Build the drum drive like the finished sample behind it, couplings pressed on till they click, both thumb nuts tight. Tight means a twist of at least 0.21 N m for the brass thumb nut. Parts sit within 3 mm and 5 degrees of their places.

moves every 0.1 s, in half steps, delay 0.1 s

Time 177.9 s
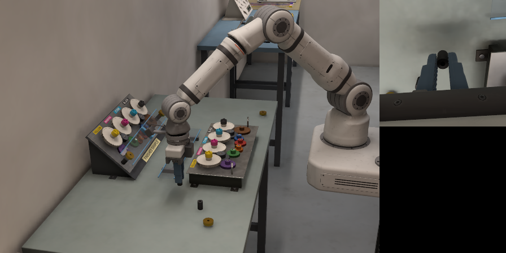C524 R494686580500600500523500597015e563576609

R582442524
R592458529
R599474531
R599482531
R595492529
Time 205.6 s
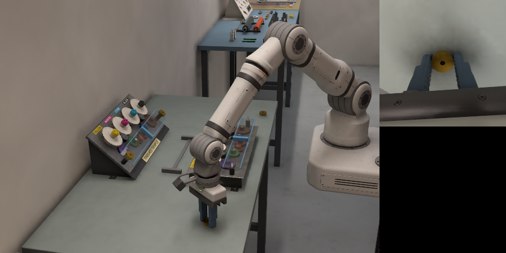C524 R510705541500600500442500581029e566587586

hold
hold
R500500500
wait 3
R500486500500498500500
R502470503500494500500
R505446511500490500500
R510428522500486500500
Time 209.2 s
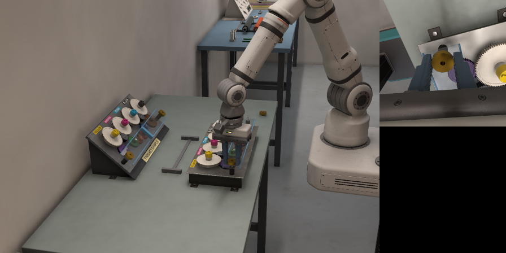C524 R530685591500600500408500540029e587558618

R500502500500544500500
R500502500500588500500
R500502500500608500500
R500502500500610500500
R500502500500610500500
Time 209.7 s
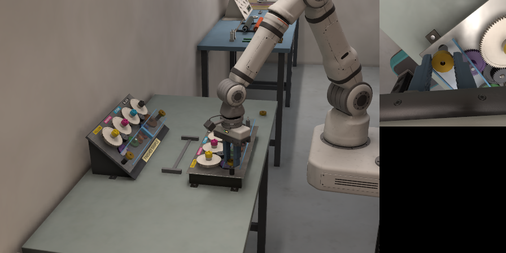C524 R530685591500600500448500585029e587558618

R500502500500610500500
R500502500500612500500
R500502500500612500500
R500502500501610502500
R500502500501610502500
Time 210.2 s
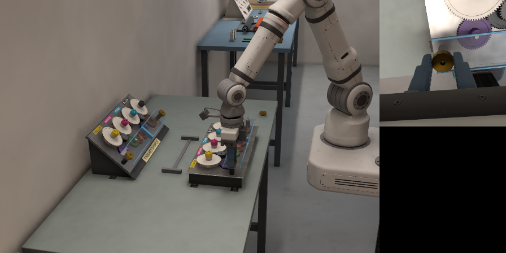C524 R530685591500600500553500585029e588558618

R500502500500610500500
R500502500500610500500
R500502500500610500500
R499502498500610500500
R499502498500612500500
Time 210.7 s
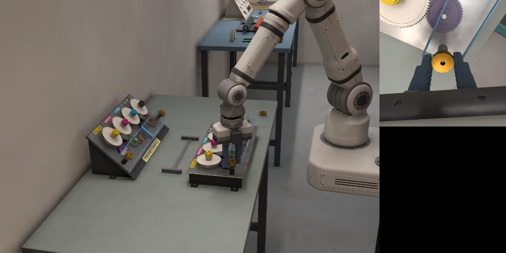C524 R530685591500600500599500511029e588558618

R499502498500612500500
R499502498500610500500
R499502498500602500500
R499502498500566500500
R497502499500526500500
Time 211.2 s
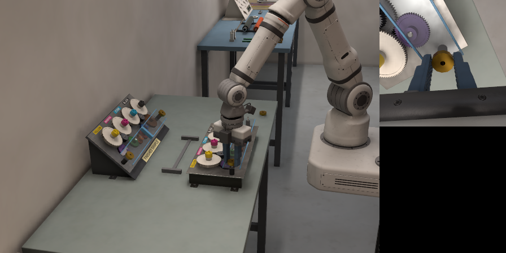C524 R530685591500600500566500425029e588558618

hold
hold
R500500500
hold
hold
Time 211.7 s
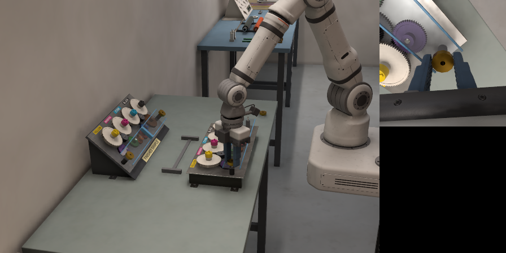C524 R530685591500600500562500422029e588558618

hold
R500500500500500500510
R500500500500500500507
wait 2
R500500500500498500500
R500500500500464500500
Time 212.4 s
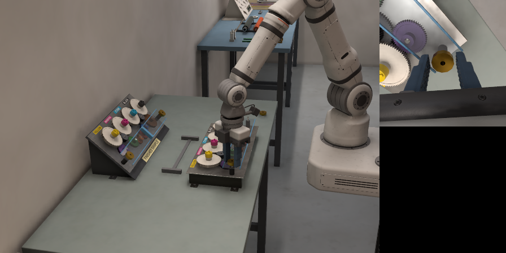C524 R530685591500600500563500422036e588558618

R497502499500422500500
R500502500500400500500
R500500500500394500500
R500498500500392500500
R500498500500394500500
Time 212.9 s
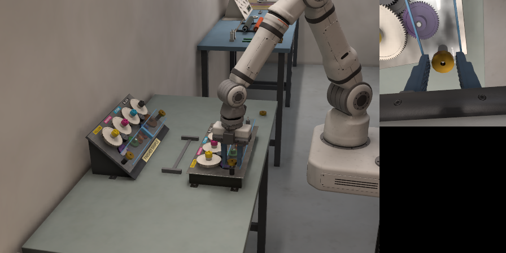C524 R530685591500600500599500486036e587558618

R500500500499394498500
R500500500499392498500
R500500500500392500500
R500500500500394500500
R500498500500394500500
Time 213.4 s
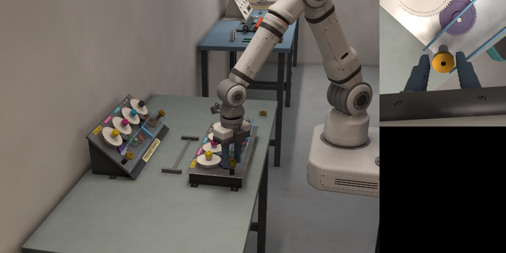C524 R530685591500600500566500575036e587558618

R500498500500394500500
R500500500500392500500
R500500500500392500500
R500500500500394500500
R500500500500394500500
